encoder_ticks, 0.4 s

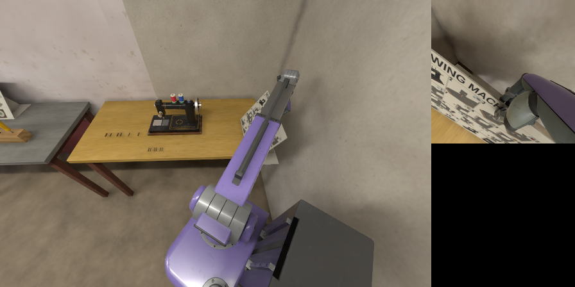R joints 85 97 201 -6 -93 58, 124 -684 1049, 40 30 -86, -70 -51 -50, 1, tips 15 38 122, 24 54 121, 6 54 123, -8 31 78, -18 32 70. Torso joints 696. Base. Head -55 52. Camera -3 107 1670, 35 -50 -79, -82 -58 0
3011,3151,201,1980,985,2712,1,15,38,122,24,54,121,6,54,123,-8,31,78,-18,32,70,696,0,0,2048,1423,2640

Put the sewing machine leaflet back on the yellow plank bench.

2978,3163,181,1932,1001,2742,0,19,68,107,21,41,116,5,39,115,-8,30,72,-16,31,64,697,0,0,2048,1424,2640
